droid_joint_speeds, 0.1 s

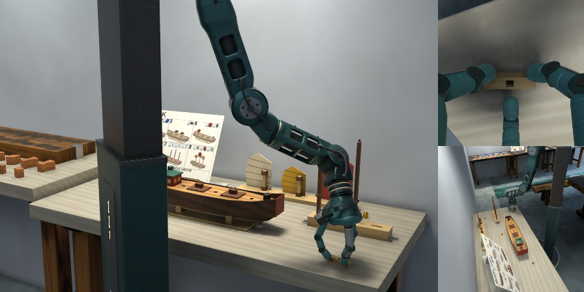R joints 20 11 53 -44 -66 -79, 368 -179 764, 0 0 -100, 20 98 0, 38, tips 0 -27 152, 23 14 153, -24 14 152. Torso joints 833. Base. Camera -472 -1278 1377, 40 88 -24, 91 -41 0

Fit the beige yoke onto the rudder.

[-0.01, 0.07, -0.21, -0.05, 0.09, 0.12, 0.74, 0.000, 0.000, 0.000, 0.000, 0.000, 0.000, 0.000, 0.000, 0.000, 0.000, 0.000, 0.000, 0.00]
